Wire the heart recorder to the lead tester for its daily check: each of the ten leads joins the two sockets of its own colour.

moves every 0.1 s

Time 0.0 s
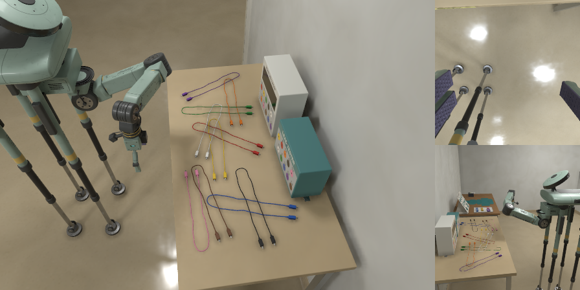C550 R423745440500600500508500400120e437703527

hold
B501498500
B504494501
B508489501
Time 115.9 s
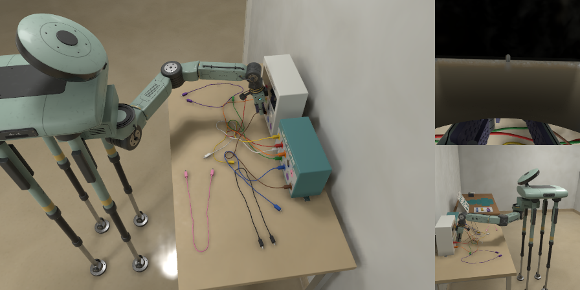C550 R553777538524597504515500401012e449725541

R499500499500501500509
hold
hold
R499496500500500500513
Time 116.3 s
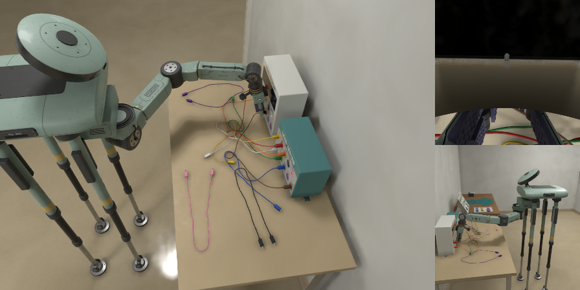C550 R553777537524597504514500401021e448725541

R496489500
R487484495500498500500
R474485486500494500500
R464488477500489500500e470484511
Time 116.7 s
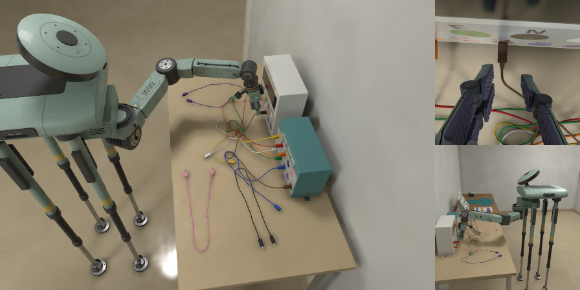C550 R545771533524597505520501402034e444722544

R458490470500484500500
R456493464499480500500
R457496460499478500500e479483503
R459498459499476501500e485482500
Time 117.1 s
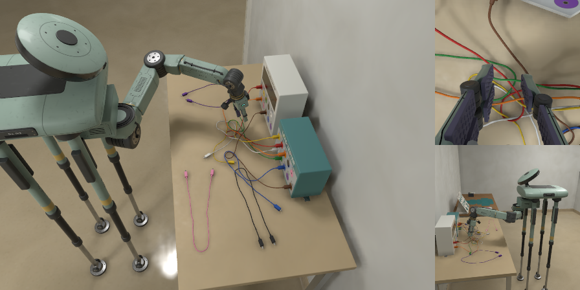C550 R527768518523597512547500412034e431714547

R462499459499476501500e492481497
R462501457499476501500e497482495
R463503458499476501500e504493496
R463504456499475501500e511502497
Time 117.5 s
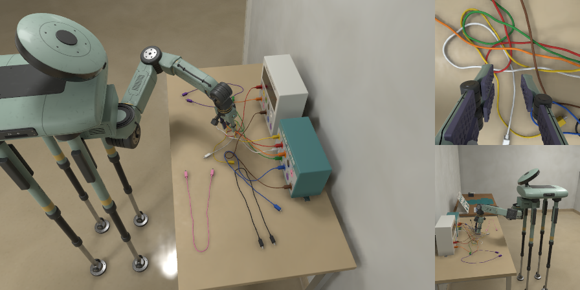C550 R511769501517597519575500434034e429708545

R465504457499475501500
R465504456500474501500
R466505457500474501500
R469506460499477501500e525502490
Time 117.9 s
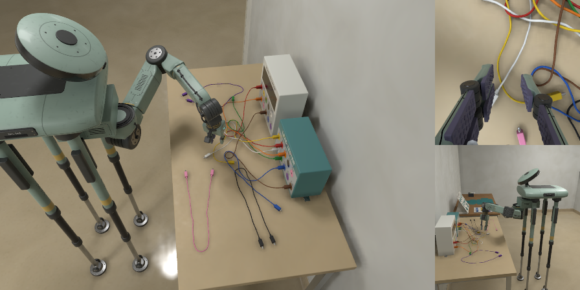C550 R497771483509597524594500465034e437705542

R474506465499480501500e525508492
R480506472499484501500
R486505481500489501500
R492504489500494500500
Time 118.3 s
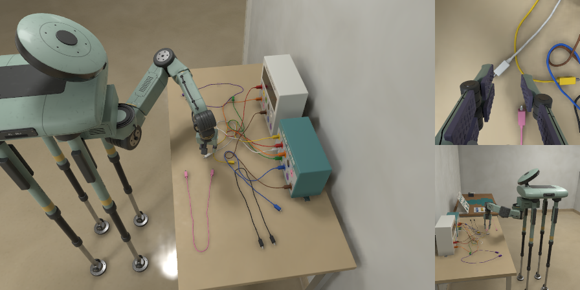C550 R489773473504597525599500485034e445706538

R497502495
hold
hold
hold
B501498500
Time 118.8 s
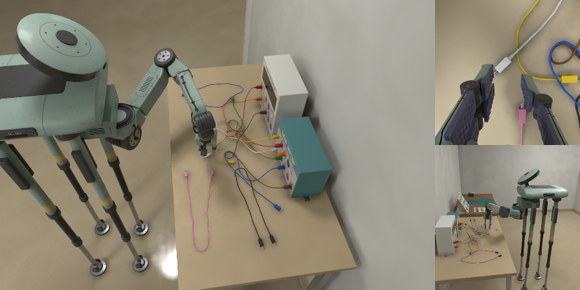C550 R488773472504597524599500486034e446706537

B501491500
B501481500
B501473500
R500500499 B501468500
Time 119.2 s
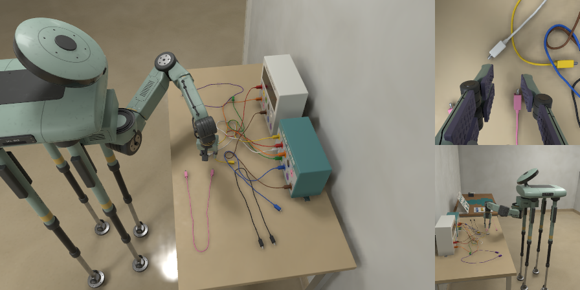C550 R490773463504597524599500486034e447706531

B501465500
B501467500
B501473500
B501481500
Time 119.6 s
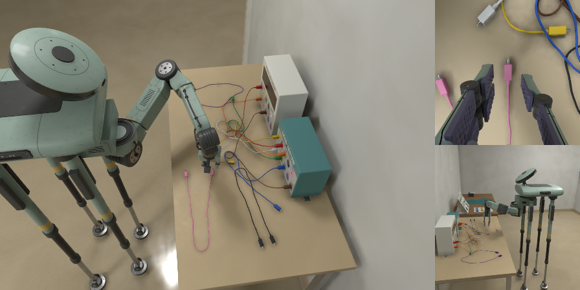C550 R492773450504597524599500486034e449706517

B500490500
hold
hold
hold
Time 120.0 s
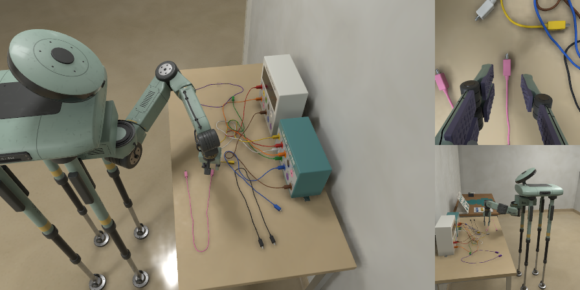C550 R492773449504597524599500486034e450706515

hold
hold
hold
R500508500
R499517500
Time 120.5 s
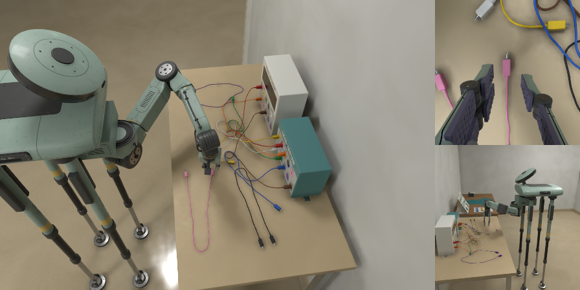C550 R492775449504597524599500486034e450706515

R499521500
R500520499500499500494
R500518499
R500516500500500500490
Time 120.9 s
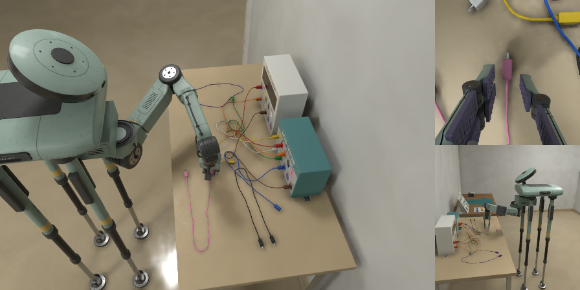C550 R492783449503597524599500487028e452710515

R500511501
R500507500
hold
hold
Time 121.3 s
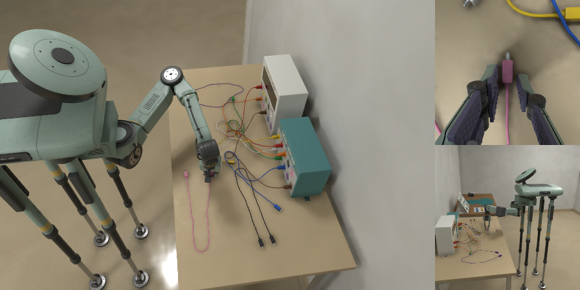C550 R492787449503597524599500486023e453712515

R500500500500500500477
hold
hold
hold
